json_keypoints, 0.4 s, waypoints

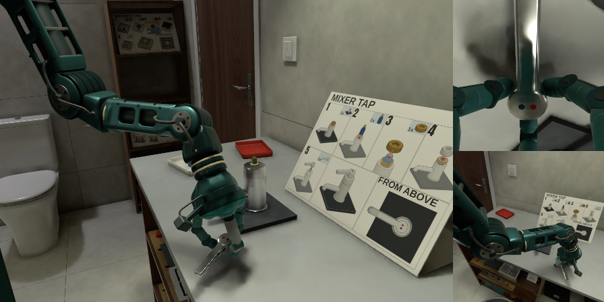R 256 -414 858, 21 4 -98, 35 93 11, 28, tips 0 -25 151, 21 12 151, -16 9 149. Camera -126 -830 1229, 65 70 -31, 72 -69 -4
{"arm": {"points": [230.6, -418.0, 974.9, 247.2, -436.1, 855.0, 264.1, -391.0, 860.3], "thumb": [0.0, -25.3, 151.5], "index": [20.7, 12.0, 151.3], "middle": [-15.8, 9.1, 149.0]}}

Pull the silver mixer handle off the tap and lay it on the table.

{"arm": {"points": [237.9, -416.5, 951.6, 256.4, -428.8, 832.4, 268.4, -396.3, 836.0], "thumb": [0.0, -22.2, 149.9], "index": [16.3, 9.5, 149.9], "middle": [-11.9, 6.7, 147.6]}}
